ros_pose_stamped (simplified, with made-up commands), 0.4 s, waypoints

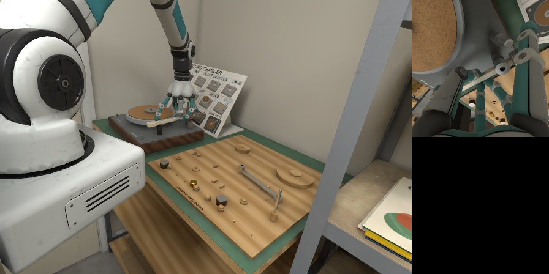R 653 167 109, 0 0 -100, -37 -93 0, 9, tips 0 -12 146, 100 -33 140, 7 11 145, -7 11 146, -89 -29 145. Base. Camera -91 -349 436, 81 43 -41, 50 -86 8
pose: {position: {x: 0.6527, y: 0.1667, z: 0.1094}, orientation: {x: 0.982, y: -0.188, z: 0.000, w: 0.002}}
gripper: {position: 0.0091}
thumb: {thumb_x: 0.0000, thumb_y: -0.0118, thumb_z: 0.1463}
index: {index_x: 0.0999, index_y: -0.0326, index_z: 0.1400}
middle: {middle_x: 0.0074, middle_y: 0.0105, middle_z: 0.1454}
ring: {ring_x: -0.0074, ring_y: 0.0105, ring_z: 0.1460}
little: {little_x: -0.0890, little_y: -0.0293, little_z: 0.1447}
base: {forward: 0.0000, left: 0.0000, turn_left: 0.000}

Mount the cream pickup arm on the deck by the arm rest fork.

pose: {position: {x: 0.6530, y: 0.1666, z: 0.0992}, orientation: {x: 0.982, y: -0.188, z: 0.000, w: 0.001}}
gripper: {position: 0.0000}
thumb: {thumb_x: 0.0000, thumb_y: 0.0040, thumb_z: 0.1364}
index: {index_x: 0.0997, index_y: -0.0325, index_z: 0.1405}
middle: {middle_x: 0.0033, middle_y: -0.0013, middle_z: 0.1386}
ring: {ring_x: -0.0022, ring_y: -0.0023, ring_z: 0.1380}
little: {little_x: -0.0891, little_y: -0.0294, little_z: 0.1447}
